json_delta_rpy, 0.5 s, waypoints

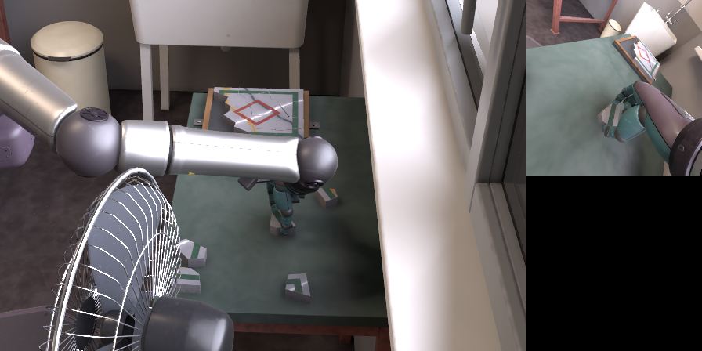R 567 -196 26, 0 1 -100, -4 100 1, 28, tips 15 17 124, 15 76 125, 7 43 66, -10 40 59, -21 40 53. Base. Camera 235 -1382 1052, 20 77 -60, 97 -24 1

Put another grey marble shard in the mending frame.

{"arm": {"position": {"x": -2.3, "y": 23.8, "z": 43.0}, "rotation": {"roll": 0.0, "pitch": 0.1, "yaw": -9.7}, "grip": 0.14, "thumb": {"thumb_x": 1.1, "thumb_y": 16.9, "thumb_z": -3.0}, "index": {"index_x": 2.0, "index_y": -16.7, "index_z": -3.0}, "middle": {"middle_x": 0.0, "middle_y": 1.0, "middle_z": -2.5}, "ring": {"ring_x": 0.0, "ring_y": 1.4, "ring_z": -2.3}, "little": {"little_x": 0.1, "little_y": 0.9, "little_z": -1.4}}, "base": {"forward": -0.1, "left": 0.0, "turn_left": 0.0}}
